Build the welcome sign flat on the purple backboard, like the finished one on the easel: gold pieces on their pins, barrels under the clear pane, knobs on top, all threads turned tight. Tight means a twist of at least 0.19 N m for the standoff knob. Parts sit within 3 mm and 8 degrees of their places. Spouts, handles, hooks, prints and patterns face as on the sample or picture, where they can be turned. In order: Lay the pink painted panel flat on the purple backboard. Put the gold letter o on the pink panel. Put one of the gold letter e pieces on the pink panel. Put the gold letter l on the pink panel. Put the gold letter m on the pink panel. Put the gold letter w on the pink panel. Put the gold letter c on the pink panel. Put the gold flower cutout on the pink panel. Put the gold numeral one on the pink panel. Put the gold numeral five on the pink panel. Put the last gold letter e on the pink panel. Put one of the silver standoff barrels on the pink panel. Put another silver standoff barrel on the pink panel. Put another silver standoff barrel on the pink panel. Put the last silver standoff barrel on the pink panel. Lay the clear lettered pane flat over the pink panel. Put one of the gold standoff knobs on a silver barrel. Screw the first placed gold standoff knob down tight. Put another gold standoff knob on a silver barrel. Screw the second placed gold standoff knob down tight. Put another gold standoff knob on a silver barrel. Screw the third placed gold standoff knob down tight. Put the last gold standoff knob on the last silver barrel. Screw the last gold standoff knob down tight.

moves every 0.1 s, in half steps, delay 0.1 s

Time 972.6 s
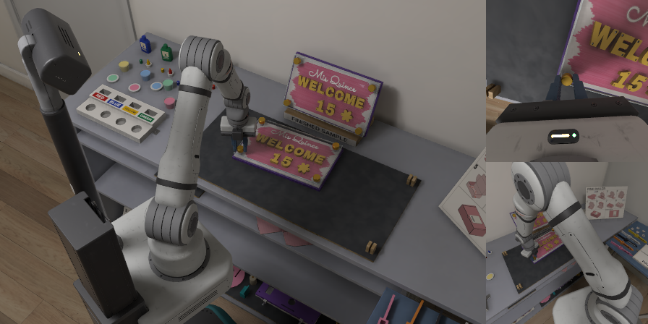C548 R483858588500600500599500489022e466723539

R500500500500450500508
R500498500500406500500
R500498500500386500500
R500500500500382500500
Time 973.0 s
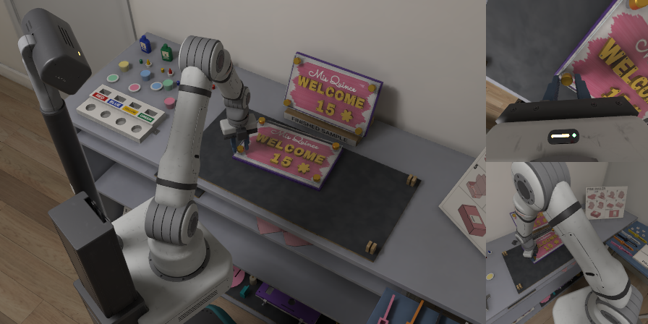C548 R483858588500600500593500536030e466723539

R500500500500382500500
R500500500500382500500
R500498500500382500500
R499500499500382500500
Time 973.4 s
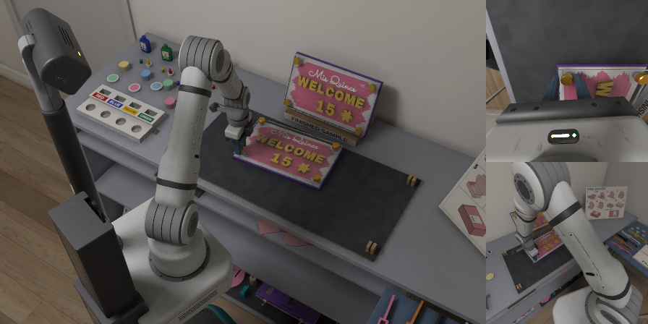C548 R483858588500600501531499595030e466723539

R499500499500382500500
R500500500500382500500
R500498500500382500500
R500500500500382500500
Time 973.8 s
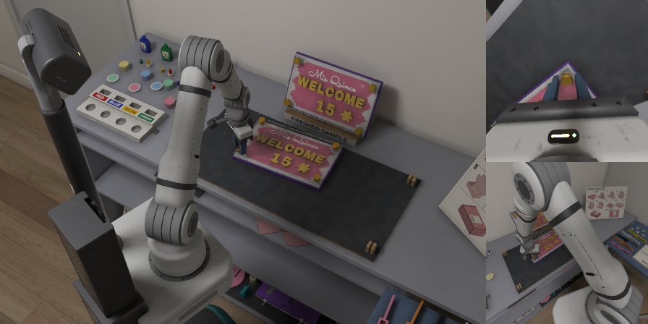C548 R483858588500600501445499584030e466723539

R500500500500382500500
R500500500499382499500
R500500500499382499500
R500500500500382500500
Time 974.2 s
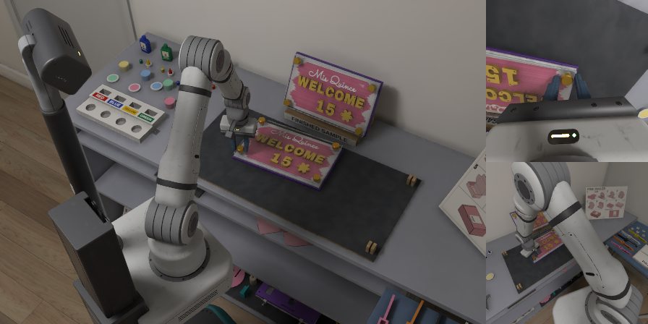C548 R483858588500600500400500510030e466723539

R500498500500382500500
R500498500500382500500
R500500500500382500500
R500500500500382500500
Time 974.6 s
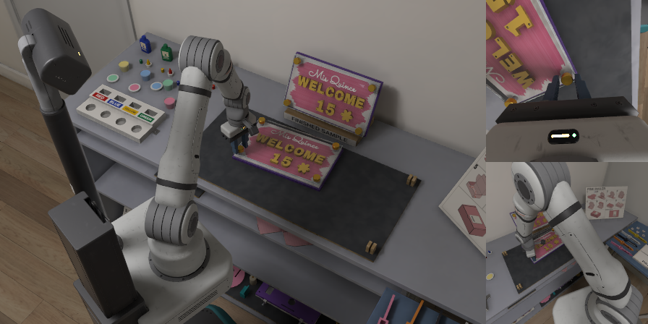C548 R483858588500600500430500429030e466723539

R500500500500382500500
R500500500500382500500
R500500500500382500500
R500500500500382500500
